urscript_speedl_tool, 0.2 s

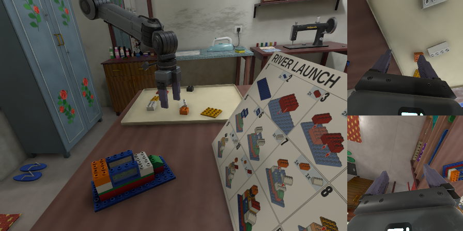R -483 139 384, 0 100 0, 94 0 35, 94. L -35 273 674, 0 100 0, 55 0 83, 71. Base. Camera 351, -4 45 89, 100 9 0

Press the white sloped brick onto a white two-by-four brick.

speedl(in_tool([0.000, 0.000, 0.000, 0.00, 0.00, 0.00]), a=5) # right
rq_move(0) # right
speedl(in_tool([0.020, 0.129, 0.018, 0.00, 0.00, -0.70]), a=5) # left
rq_move(62) # left
set_base([0.000, 0.000, 0.00])
